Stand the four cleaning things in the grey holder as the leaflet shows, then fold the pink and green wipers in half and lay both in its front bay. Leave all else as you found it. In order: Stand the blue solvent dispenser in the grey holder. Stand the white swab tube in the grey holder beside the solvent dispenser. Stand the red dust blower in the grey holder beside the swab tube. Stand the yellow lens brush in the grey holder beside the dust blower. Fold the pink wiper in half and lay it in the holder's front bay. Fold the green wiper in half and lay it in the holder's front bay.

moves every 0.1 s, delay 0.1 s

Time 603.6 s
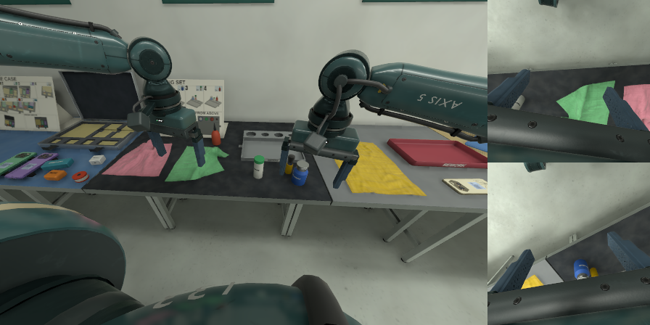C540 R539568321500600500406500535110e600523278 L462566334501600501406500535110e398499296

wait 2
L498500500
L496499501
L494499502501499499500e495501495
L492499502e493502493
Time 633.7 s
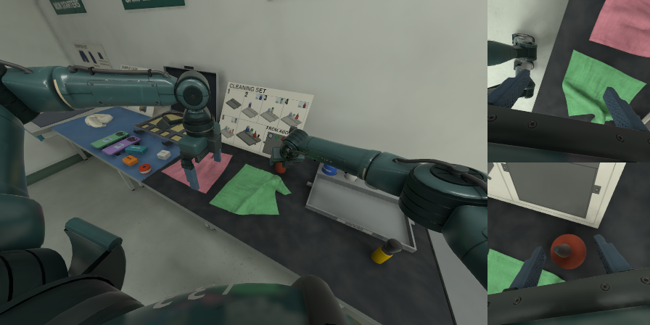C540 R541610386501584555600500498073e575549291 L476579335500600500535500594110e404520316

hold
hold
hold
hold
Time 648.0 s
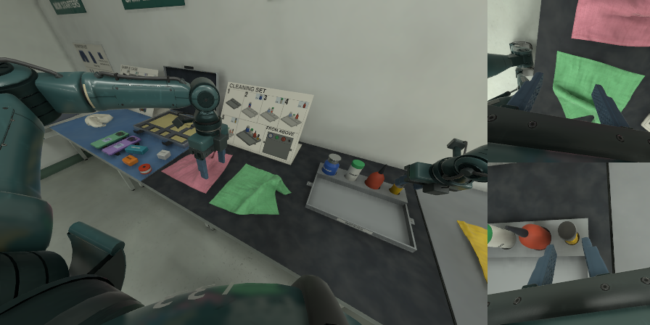C540 R632595342520584551594499465039e629532243 L479585347500600500551501586069e409522320

R460487489493490497500 L511521541500517500500e526506515
R449499495490487497500 L511521541500517499500e525509514
R444504498488486497500 L510520538500515499500
R444505499489486497500e485488529 L509516531501512500500
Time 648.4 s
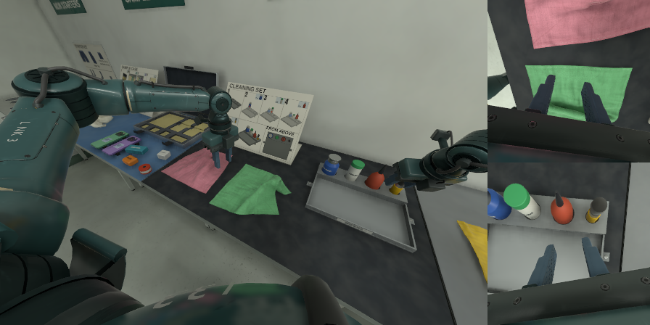C540 R611590338516589542598491483039e627526245 L485595366500600499573501569041e422527328

R445505499490486497500 L506511521501508500500
R446504498491486497500 L503506513501504500500
R444505498490486498500
R445505498490486499500
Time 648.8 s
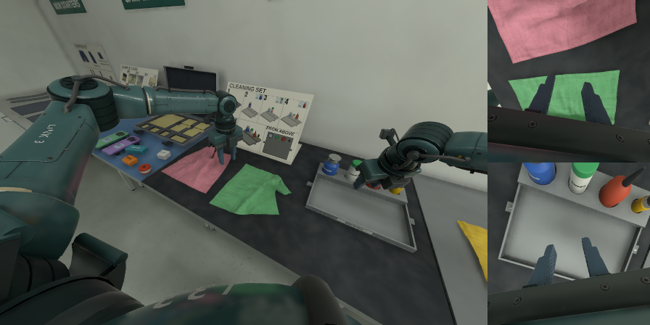C540 R590592337512593533599486503039e622523255 L486598373500600500578500563041e427529330

R445504499491485499500 L500500500
R446504499491485500500e474497529
R445505498491485500500e471497529
R446504499491485500500
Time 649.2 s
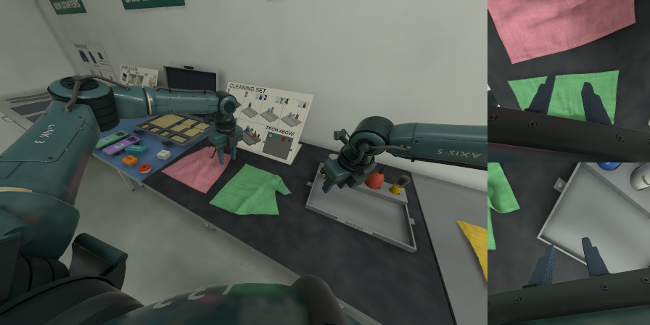C540 R563594336507598521595487529039e608521271 L486598373500600500578500563041e427529330

R445504498491485500500
R446504498492486501500
R446504498492486501500
R447504499493487501500
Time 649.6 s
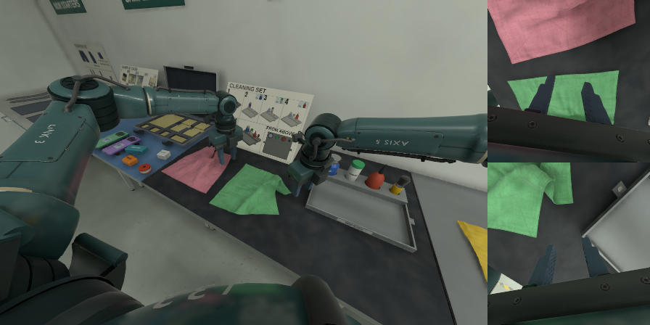C540 R540596335504600509586493550039e593524283 L486598373500600500578500563041e427529330

R447504499494488502500
R454503499495490502500
R468502499497493501500
R482501500498496501500
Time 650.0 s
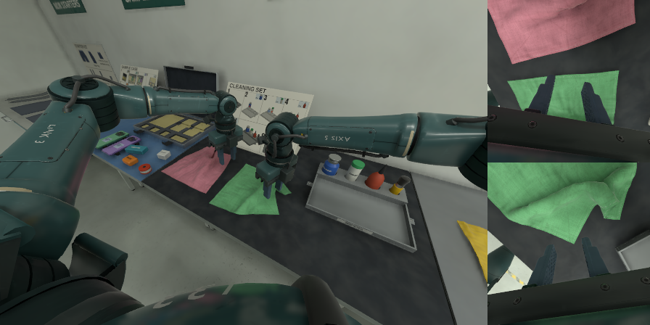C540 R522597335501600502578498562039e581527289 L487598373500600500578500563041e427529330

R492501500
hold
hold
hold
B503503507
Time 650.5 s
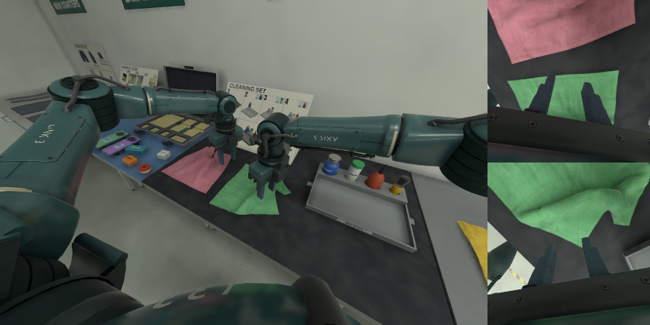C540 R518598335500600500577500564039e577528290 L487598373500600500578500563041e427529330

B510509522
B518517539
B525523553
B529528562
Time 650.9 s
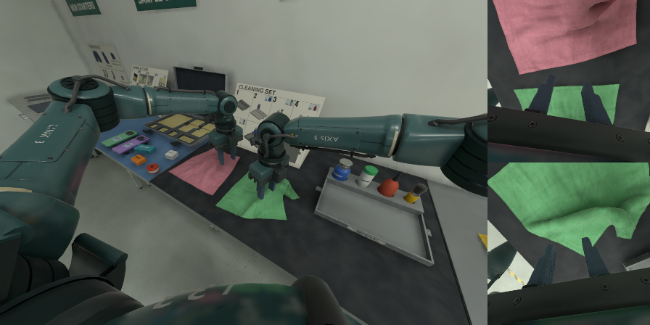C540 R518598335500600501577500564039e575528294 L486598373500600500578500563041e424529330

B530529566
B528528564
B525524556
B519518543
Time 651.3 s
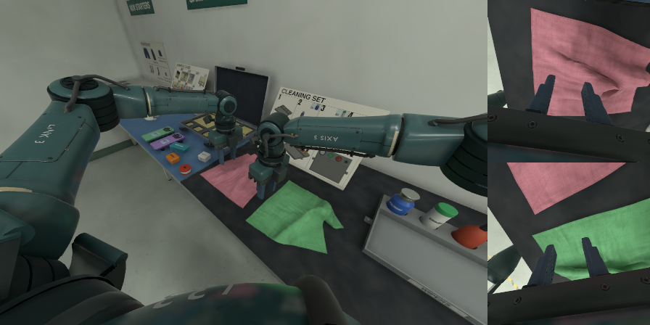C540 R518598335500600500577500564039e575528293 L486598373500600500578500563041e425529330

B512511526
R501499499 L501499499500500500500 B504504510
hold
L501499499
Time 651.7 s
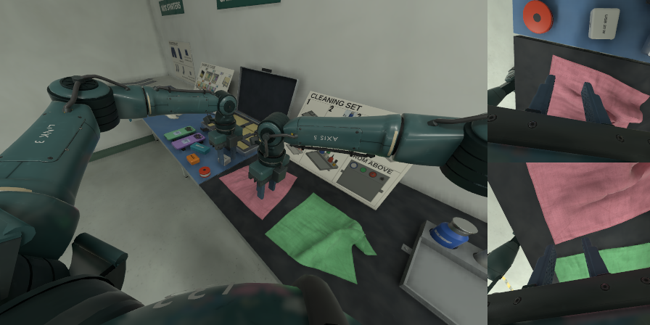C540 R518598335500600500577500564039e577528290 L487598373500600500578500563041e427529330

hold
hold
hold
hold
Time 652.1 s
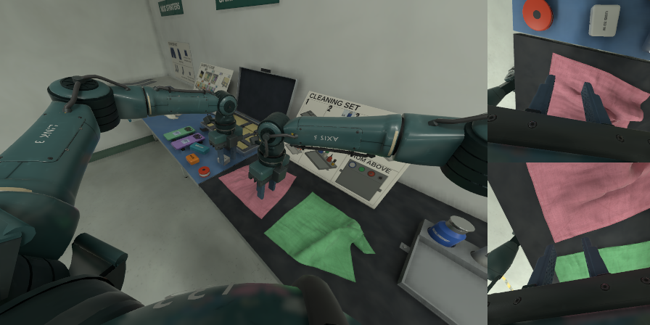C540 R518598335500600500577500564039e577528290 L487598373500600500578500563041e427529330

R499505498 L499505499
R498511496500499500500 L498512497
R496519495500498500500 L497520495
R495525494500497500500 L497524495500501500500
R497526495 L498525496
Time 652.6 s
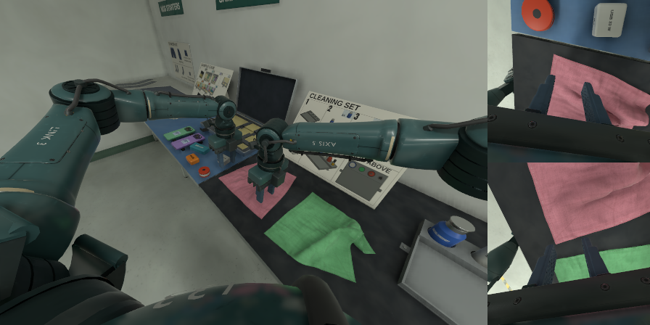C540 R518602334500600501576500565039e577530291 L486602372500600500578500563041e426531330

R498523497 L499523498
R500521499 L500521499
R500520500 L500520500e505505502
R500517499 L500517500e505504502
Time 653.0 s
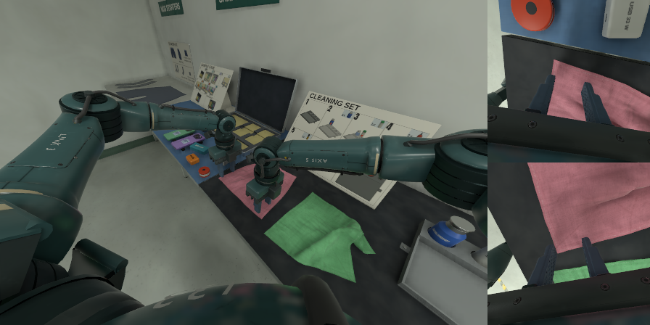C540 R517613332500600500575499566039e576536292 L485613371500600500578500562041e426536330

R500513499 L500512500
R500507500 L500507500
hold
hold
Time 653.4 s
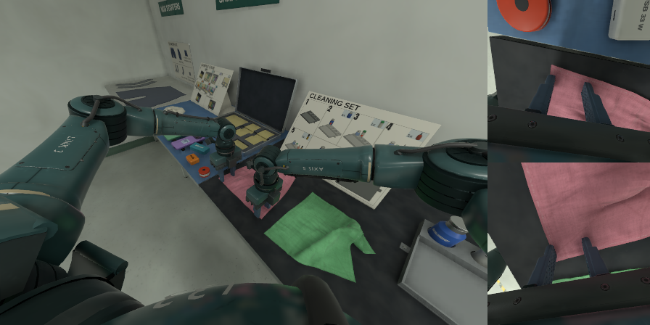C540 R517618332500600501575499566039e575539292 L485618371500600500578500562041e428537331

hold
R500503500500499500500 L500501500
L500502500500499500500
R500502500500500500500 L500503500500500500500
R500502500500501500500 L500503500500502500500
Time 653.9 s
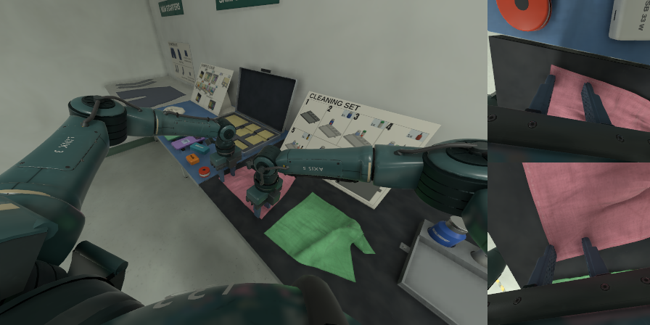C540 R517618332500600500574500567039e575539292 L485618371500600500578500563040e427538331

R500503500 L500503500500501500500
R500503500500499500500 L500504500499499500500
R500503500500500500500
R500502500500501500493 L500504500499501501490
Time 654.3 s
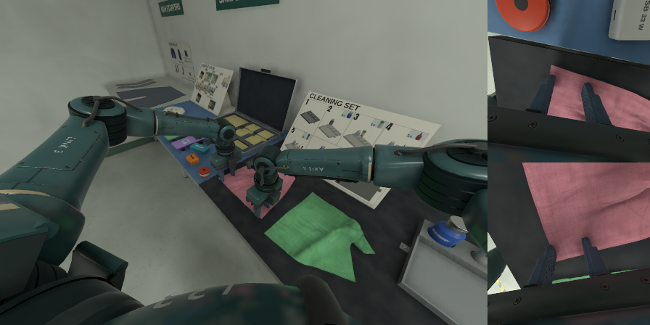C540 R517618332500600501574500567039e575539292 L485618371501600500578499563040e427538331

L500504500500501501490
R500503501500499500490 L500504500500499500490
L498503499499499500494
R501503501500501499492 L498504499499501501490
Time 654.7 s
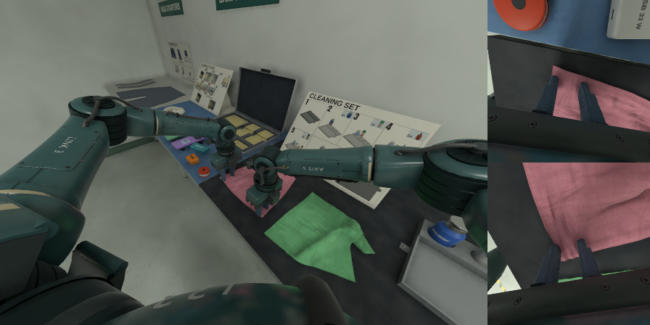C540 R516618332500600501574500567025e575539292 L486618371501600501578499563026e427538331

R501502501500501499500 L499504499499501501500
R501502500500499500493 L499504499499499501490
R501503500500500500500 L499504499499499500490
R501503501500501500495 L499504499499501500495
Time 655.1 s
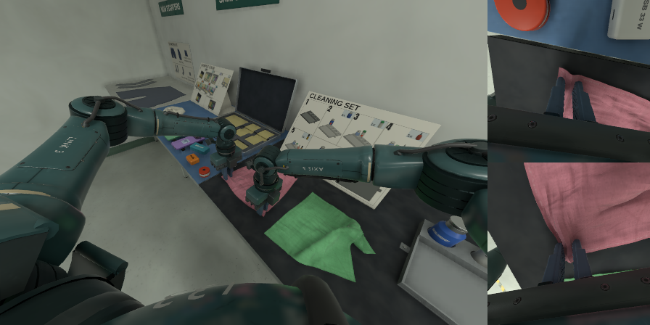C540 R516618332500600501574500567013e575539292 L486618371500600500578499563012e428538331

hold
R501503500500499500500 L499505500500499501500
L499504500500499501495
hold
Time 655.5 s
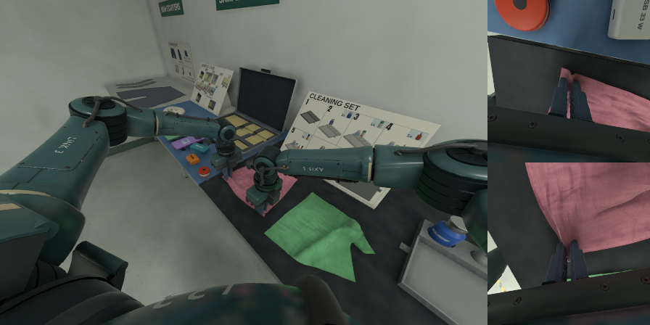C540 R516618332500600501574500567006e575539292 L486618371500600501578499563003e428538331

hold
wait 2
R503495502 L501497501
R505486504499501499500 L503487503
R508470506500502500495 L507471506
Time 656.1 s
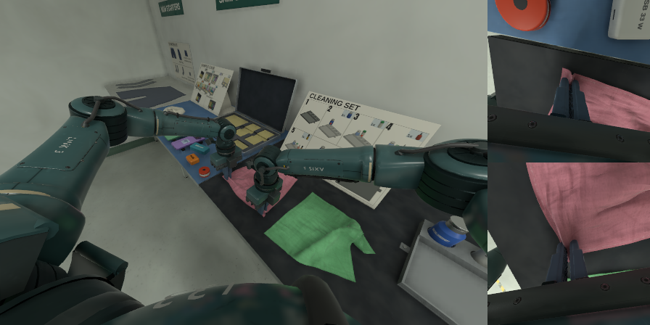C540 R517617332500600501574500567005e576538292 L486618371500600500578500563003e428538331

R510458507500502500500 L509457508
R512451508500503500500 L510451510e509478500
R513450508500503500500 L510450510499500500500
R513449509500503500500 L511449511
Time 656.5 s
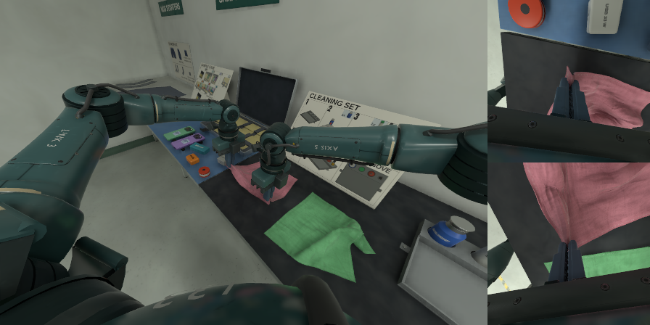C540 R521601335500600500576500565002e579530290 L489602374500600500578500562003e430531331

R513450509500503500500 L511450510
R513450509 L511450509e517480499
R513450506 L512450506e519478498
R517452499500499499500 L515451498500499500500e516478496
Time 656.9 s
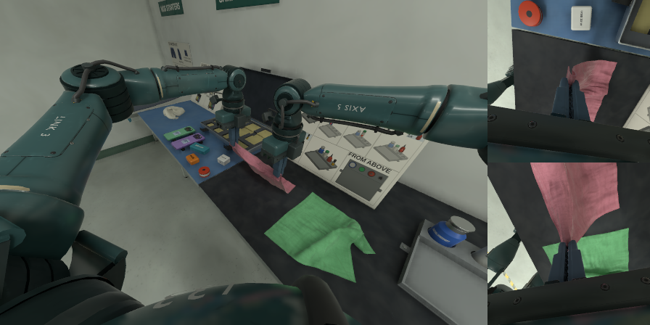C540 R527576339500600501579500562002e582518286 L494577379500600500578500562003e438520331

R521457491500498499500 L518456487500497500500e512480495
R524468478499496500500 L519468473500495500500e503482494
R526480467499494500500 L519480461500494500500e496485494
R526490461500494500500 L518490454500494500500e492488494
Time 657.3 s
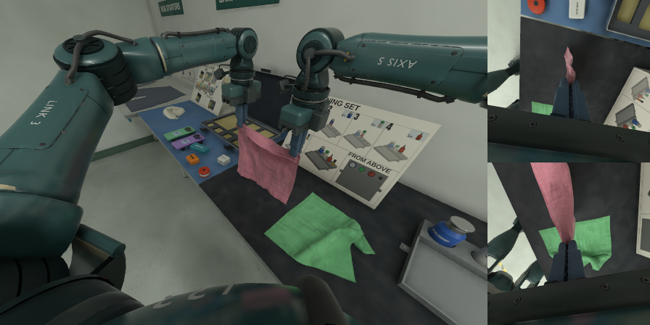C540 R535561335500600501576499564002e588511281 L501562373500600500576500565003e441514329

R525496459500494500500 L517496452500494500500e494490495
R525498458499493500500 L517499451500494500500e496491495
R524499458499493500500 L517499451500493500500e500490495
R524500458499494500500 L518499450500493500500e504490496
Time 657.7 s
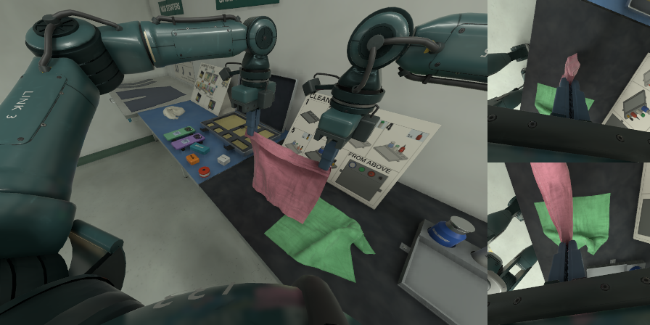C540 R546557317500600501570499572002e604509269 L508558352500600501569500572003e439509326

R525499458499494500500 L518499450499494500500e507489496
R525499458499494500500 L518499450499494499500e511488495
R524499459499494500500 L518499451500493500500e514488494
R524499459499493500500 L518498450500493500500e518486493
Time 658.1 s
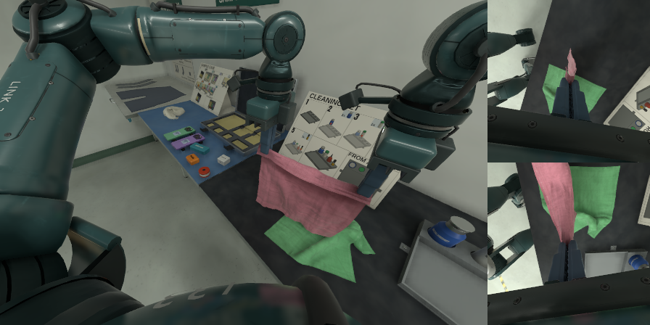C540 R557557299500600501563499578002e617511254 L516558330500600500562500578003e441504324

R524498458499493500500 L519498449500494500500e520486493
R524498459500494500500 L518498450500494499500e522486492
R522499462500494500500 L517499454499494499500e522486490
R516499472499495500500 L513499465499495500500
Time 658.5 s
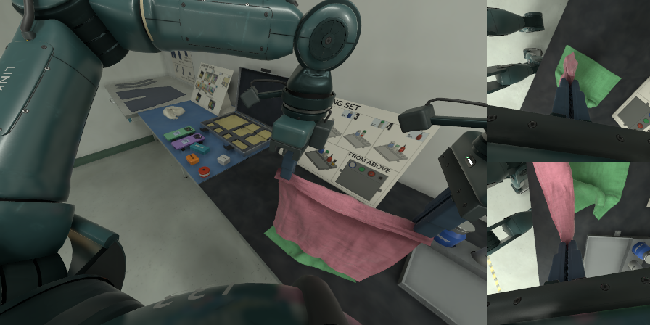C540 R569556279500600501554499584002e629517232 L524557306500600501553499585003e453496320

R511500481 L508499477500497500500
R505500492499499499500 L504500490
hold
hold
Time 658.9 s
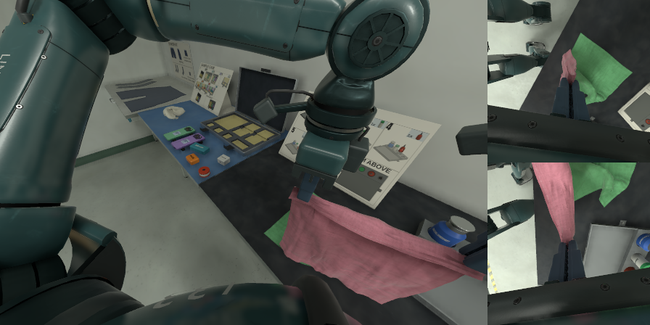C540 R573556272500600500551500586002e630519227 L528557297500600500550500586003e456494318

hold
hold
B500498498
B499493492
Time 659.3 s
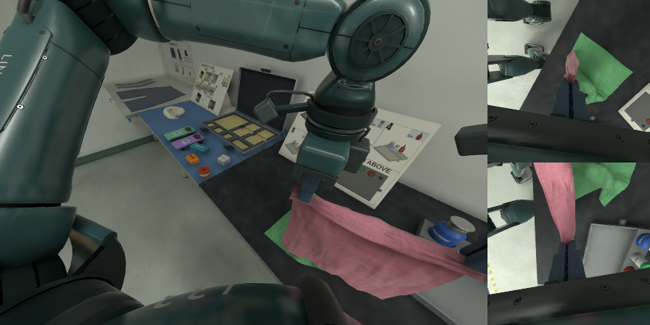C540 R573556272500600500551500586002e630519227 L528557297500600500550500586003e457494318

B499487483
B498481475
B498476469
B498471464
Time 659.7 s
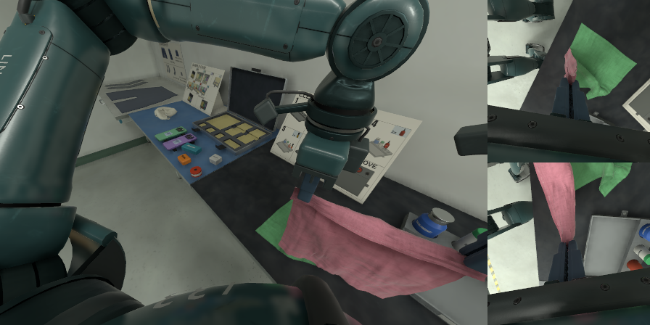C540 R573556272500600500551500586002e630519227 L528557297500600500550500586003e456494318

B497468459
B497466457
B497465455
B497466456
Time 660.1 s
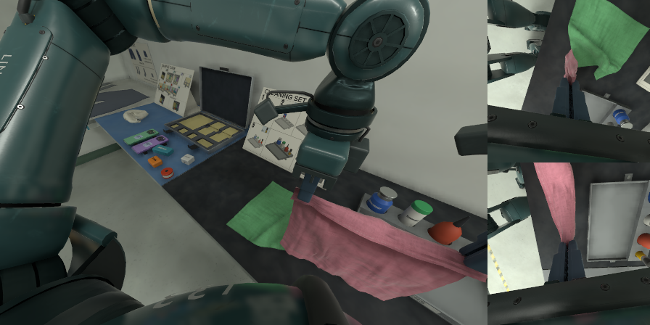C540 R573556272500600500551500586002e632519224 L528557297500600500550500586003e460494318

B496468457
B497470461
B498474467
B498479473
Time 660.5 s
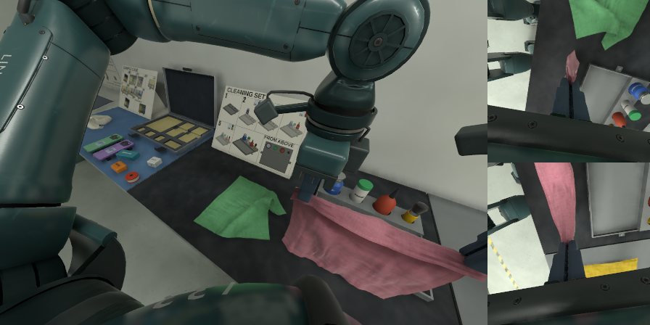C540 R573556272500600500551500586002e630519227 L528557297500600500550500586003e456494318

B499485480
B499491488
hold
hold
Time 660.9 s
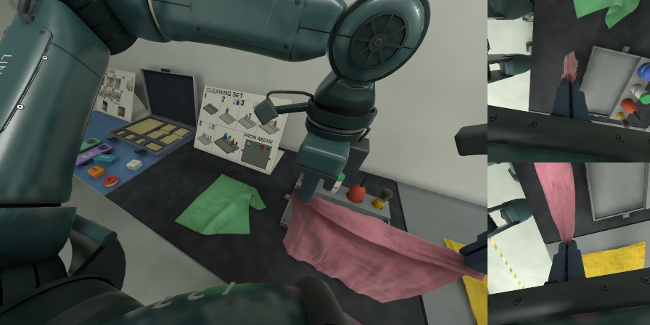C540 R573556272500600500551500586002e630519227 L528557297500600500550500586003e456494318

B500500500
hold
hold
hold
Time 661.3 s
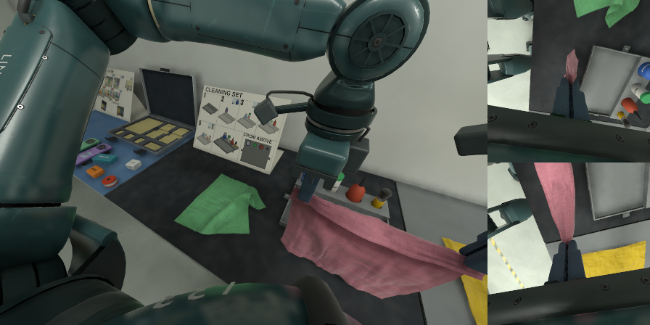C540 R573556272500600500551500586002e630519227 L528557297500600500550500586003e456494318

hold
hold
R504499505 L504499505
R509499512 L508499511
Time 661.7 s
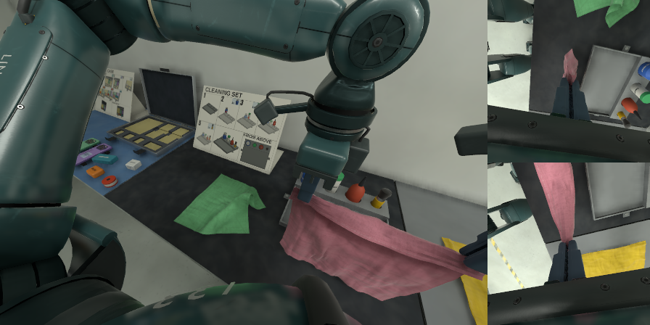C540 R573556272500600500551500586002e630519227 L528557297500600500550500586003e456494318

R516503521 L515503520
R520508528500499500500 L519508527500499500500
R519517530 L518516530e514512506
R516524528 L516524529e514513506
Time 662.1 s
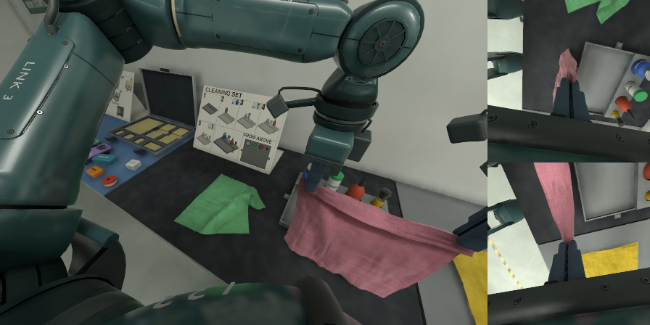C540 R579557280500600500550500586002e630521229 L533558305500600500550500587003e460498320

R516523528 L516523528
R517520529 L516520529
R517517530 L516516530
R517515530 L517515530
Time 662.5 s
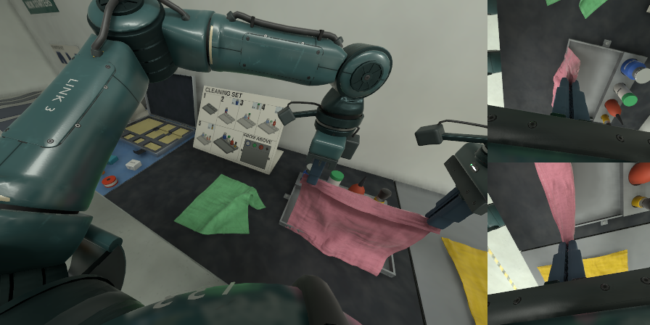C540 R586567293500600500550500587002e630525234 L541568318500600500549500587003e467504323

R517514531e496501515 L517514531e518514501
R517515530 L517516530e518514500
R515518528 L515518528
R514522525 L514521525
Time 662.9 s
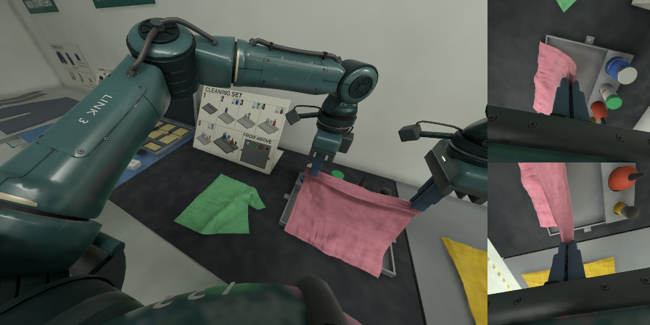C540 R593573306500600500550500587002e629526240 L548574331500600500549500587003e474511324

R513524524 L513523524
R513525522 L512525522
R512525521500500499500 L512525522
R512524521 L512524520
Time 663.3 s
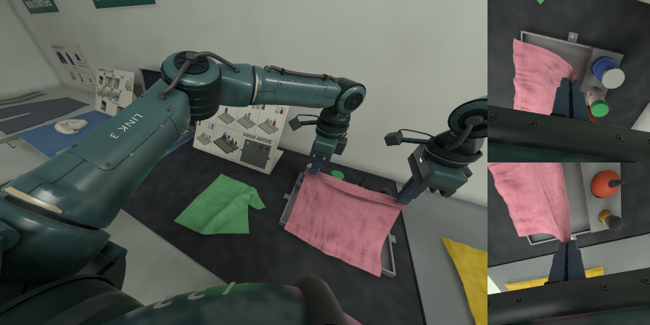C540 R599583317500600500550500586002e627530247 L554584342500600500549500587003e482521324

R509519516 L509519516
R506513511 L506513511
R503506505 L503506505
hold
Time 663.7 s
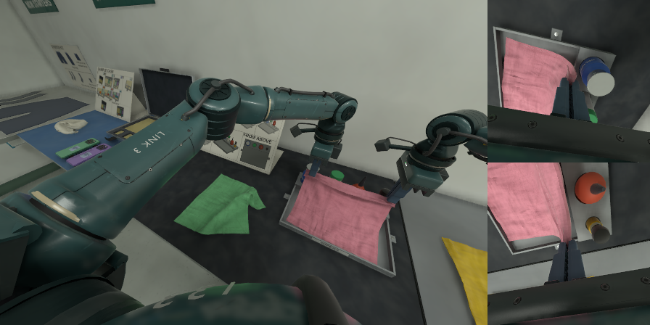C540 R603591324500600500550500586002e625534252 L558593349500600500549500587003e488529323

hold
hold
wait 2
R496503494 L497502496500501500500e496494501
R491506488500501500500 L493505490
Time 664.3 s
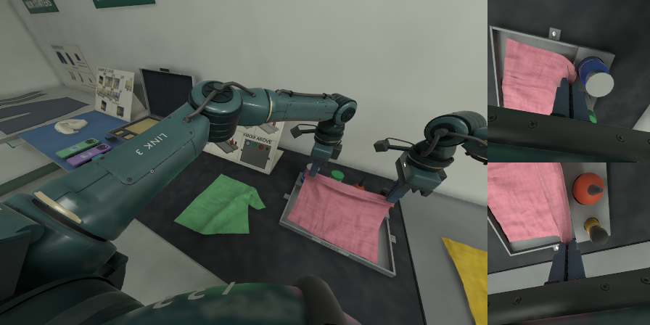C540 R603592324500600500550500586002e625534253 L558593349500600500549500587003e488529323

R487509481500502500500 L488509483500502500500
R484511476500502500500 L485512479
R482513474500502501500 L484513478500502500500
R482514474500502501500 L485514477500502500500
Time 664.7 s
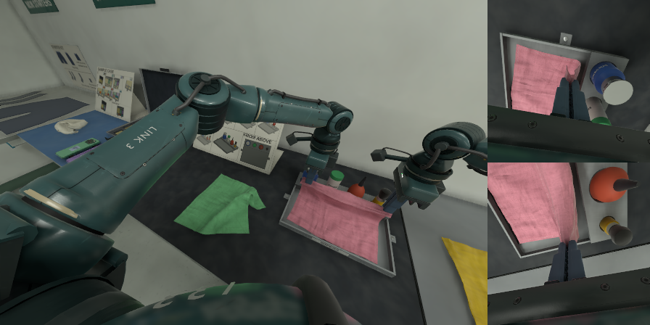C540 R598596317501600500552499585002e627535248 L553597343500600500551499586003e482526325

R483514474e505501487 L485515477
R483514474500502500500 L485515477500502501500e489496503
R486513478 L487514481e492496502
R488515482 L490514484499501500500e495499502
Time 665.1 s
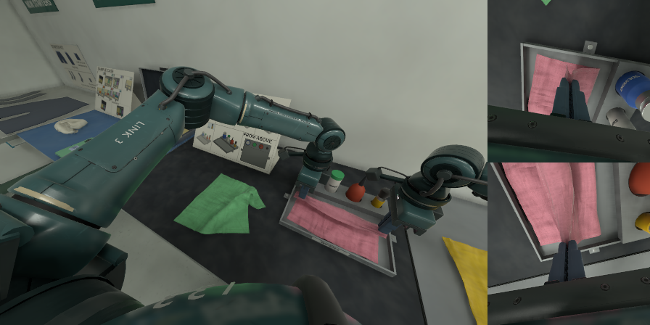C540 R591601306501600501554499584002e630536242 L547602333500600501553499584003e476525328

R490516485499501501500 L492516487499501500500e496503502
R492516487 L492517490e497505502
R493514489 L494515491500501500500e498506502
R495511492 L495511493
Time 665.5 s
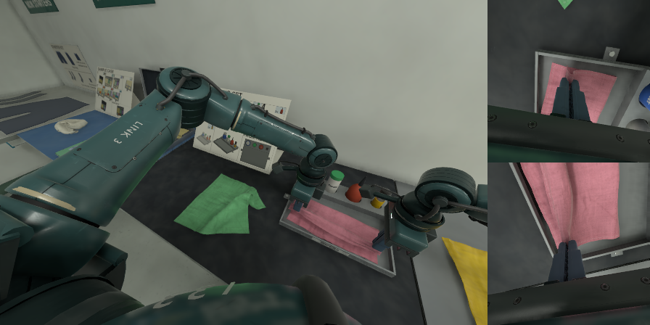C540 R586608299500600500555500583002e631538240 L543609327500600500555500584003e474525328

R497507496 L497506496
hold
hold
hold
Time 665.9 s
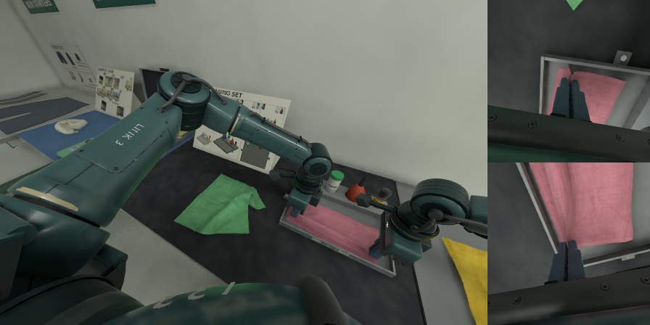C540 R585612297500600500555500583002e631540240 L541613325500600500555500583003e473527329

R500499500500501500520 L500500500500500500520
hold
hold
hold
hold
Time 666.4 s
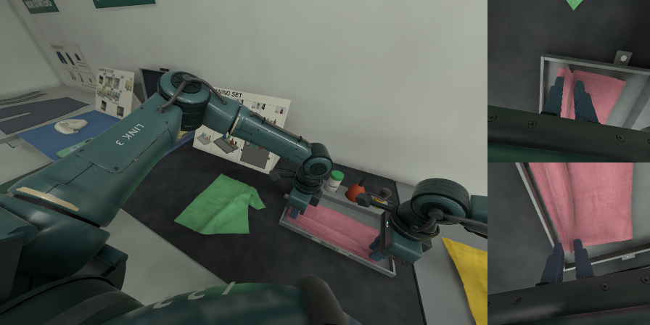C540 R585611297500600500556500583021e631540240 L541613325500600500555500584021e473527329

hold
R500497500 L500496500
R500490500 L500490500
R500479500 L500479500
R499468501 L499468499
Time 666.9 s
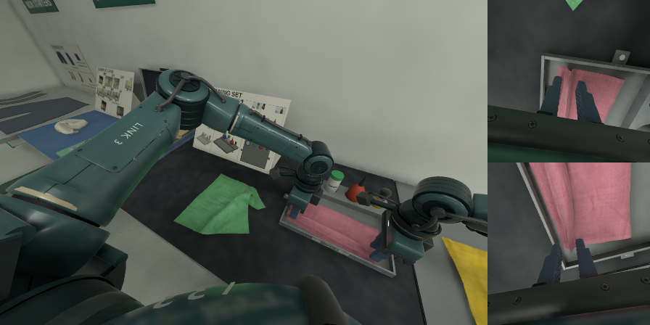C540 R585610296500600500556500583022e631539239 L541611325500600500555500584023e473526329

R491465503500498500500 L491465500e486477498
R477471506500495500500 L477471501500498500500e475478500
R464483510500492500518 L463482501500497500518e463484503
R455494513500490500500 L453493502500497500500e455490504
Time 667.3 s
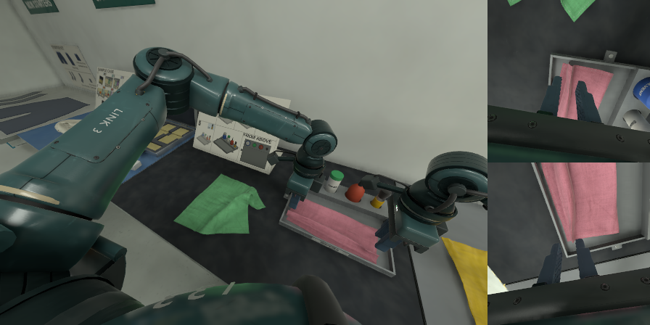C540 R580596298500600500553500585022e630534242 L537597325500600500554499584023e466517329

R451500514500489500500 L449500502500496500500e452493502
R450502514500490500500 L449502502500496501500e452495499
R449502514500490500500 L448502501499497501500e451498496
R449502514500490500500 L448501502499497500500e449500493
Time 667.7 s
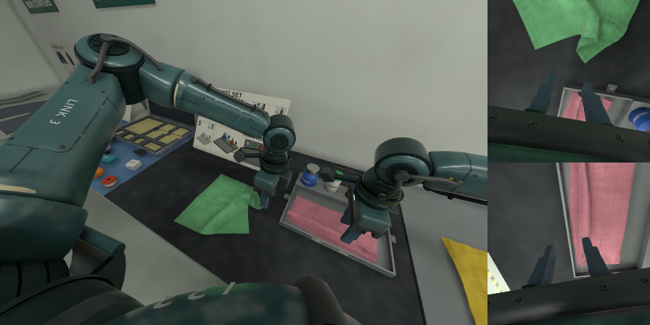C540 R560595303500600500540500592040e620532260 L516596325500600501550499587041e446514329

R450502514501490501500 L448501502500496500500e449503490
R450502514501489501500 L448501501500496501500e448504486
R451502513500489500500 L448502501500497501500e449506482
R451502513500490500500 L448502501499497501500e446516479
